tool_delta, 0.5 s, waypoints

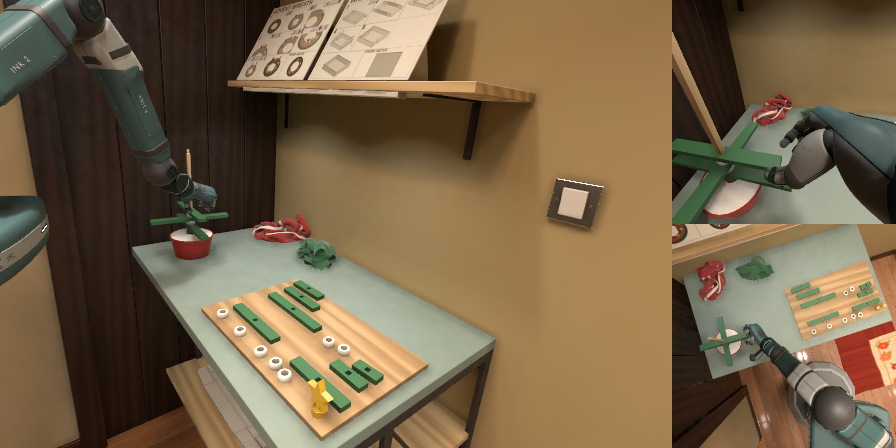R -394 329 1081, -32 76 56, 87 0 50, 22, tips 15 21 125, 15 73 126, 6 43 74. Base. Camera 520, 2 30 95, 100 -8 0

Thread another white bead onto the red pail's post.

R315481430484492520499t500500500i500500500m500500500 B500500500
